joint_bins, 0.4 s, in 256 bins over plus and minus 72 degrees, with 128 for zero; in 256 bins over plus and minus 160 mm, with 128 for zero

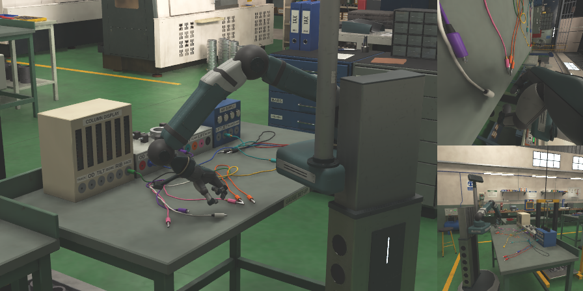R joints -78 55 82 97 123, 124 391 51, -59 -34 -73, 50 -87 0, 16, tips 17 25 106, 17 69 108, 7 43 75. Torso joints 665. Base. Camera -1449 1367 767, 82 -50 -28, -52 -85 0

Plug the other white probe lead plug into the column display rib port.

128 129 128 127 128 42 128 128 128 128 128 128 128 128 128 128 128 128 128
